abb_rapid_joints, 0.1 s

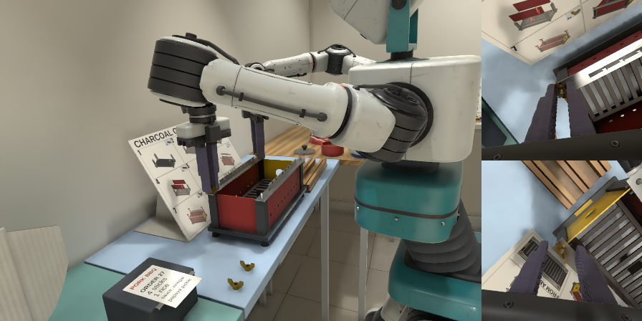R joints 110 25 -105 84 -71 86 9, 506 -115 991, 0 0 -100, -73 68 0, 41. L joints 116 40 -110 100 109 -84 43, 462 192 991, 0 0 -100, -22 -98 0, 15. Torso joints 348. Base. Camera -52 764 1279, 56 -78 -29, -82 -56 -8
T_ROB_R: MoveAbsJ [110.0,24.7,-105.1,84.0,-71.3,85.8,9.4], vmax, fine, tool0;
T_ROB_R: g_MoveTo 41.4;
T_ROB_L: MoveAbsJ [115.8,40.3,-110.2,100.2,108.7,-83.9,42.7], vmax, fine, tool0;
T_ROB_L: g_MoveTo 15.1;
Set_torso [347.6];
Set_base [0.0,0.0,0.0];

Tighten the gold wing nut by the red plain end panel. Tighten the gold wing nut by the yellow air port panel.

T_ROB_R: g_MoveTo 12.4;
T_ROB_L: g_MoveTo 12.4;
